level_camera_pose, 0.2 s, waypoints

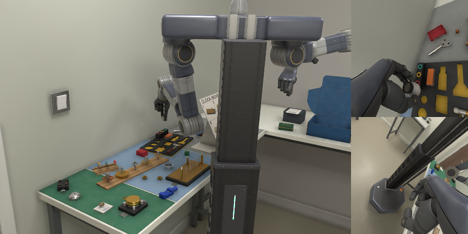R 555 366 1537, 0 100 0, -48 0 -88, 8, tips 17 31 107, 18 63 108, 6 43 74, -10 41 66, -22 39 60. L -49 518 1652, -1 100 0, 17 0 -99, 26, tips 15 -26 124, 24 -67 125, 6 -66 125, -10 -43 56, -22 -42 50. Base. Camera 666, 0 30 95, 100 -2 0
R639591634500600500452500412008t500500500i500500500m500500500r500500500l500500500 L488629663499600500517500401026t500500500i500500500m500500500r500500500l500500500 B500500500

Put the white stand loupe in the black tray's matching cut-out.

L483633663500600500501500400011t501486496i499507498m501508497l501501500
